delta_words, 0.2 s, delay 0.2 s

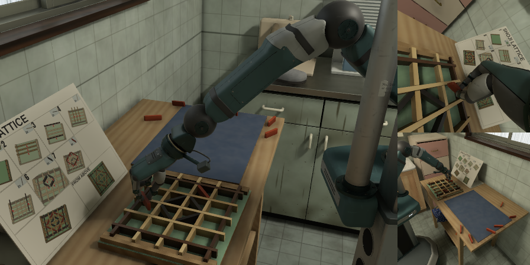R -123 590 817, -14 98 17, -94 -8 -33, 0, tips 15 37 124, 16 56 125, 6 41 64. Base. Camera 662, 1 45 89, 100 -1 0

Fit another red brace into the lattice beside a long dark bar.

R down 3 tipaway 0t501507498i501492497m500500500 B500500500
